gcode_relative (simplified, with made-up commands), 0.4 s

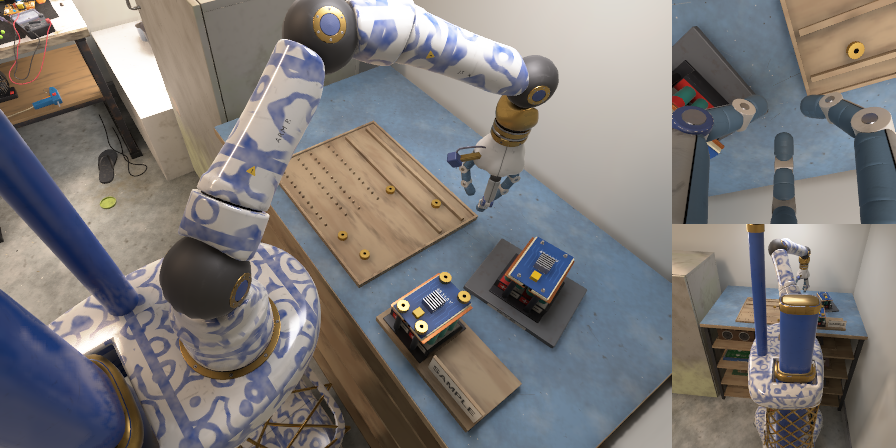R 584 -65 987, -1 -2 -100, 80 60 -2, 33, tips 0 -24 146, 21 12 146, -22 12 147. Base. Camera 16 -317 1597, 38 48 -79, 79 -61 2

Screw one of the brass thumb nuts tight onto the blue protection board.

G91 G1 X1.9 Y79.6 Z-14.2 A0.4 B0.1 C-34.5 S32.8
